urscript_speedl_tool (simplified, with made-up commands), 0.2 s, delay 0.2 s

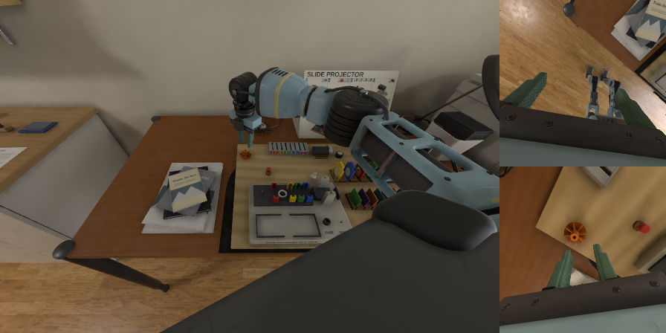R -15 414 514, 1 100 0, 74 -1 -67, 34. L -396 120 60, 0 100 0, 91 0 41, 110. Base. Head -24 47. Camera 520, 0 73 68, 100 0 0

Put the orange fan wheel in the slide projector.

right: speedl(in_tool([0.003, -0.001, 0.032, -0.02, -0.01, 0.03]), a=5)
right: rq_move(175)
left: speedl(in_tool([0.000, 0.000, 0.000, 0.00, 0.00, 0.00]), a=5)
left: rq_move(0)
set_base([0.000, 0.000, 0.00])
set_head([0.00, 0.00])
